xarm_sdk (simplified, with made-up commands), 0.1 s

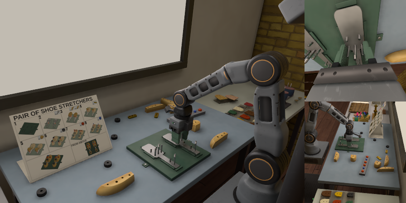R 412 27 49, 0 1 -100, 0 -100 -1, 40. Base. Camera -139 751 600, 65 -65 -40, -69 -73 5
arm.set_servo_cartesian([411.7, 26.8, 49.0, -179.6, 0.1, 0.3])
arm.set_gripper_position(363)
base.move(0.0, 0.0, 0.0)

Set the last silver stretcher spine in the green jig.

arm.set_servo_cartesian([411.8, 26.9, 45.3, -179.7, 0.1, 0.3])
arm.set_gripper_position(264)
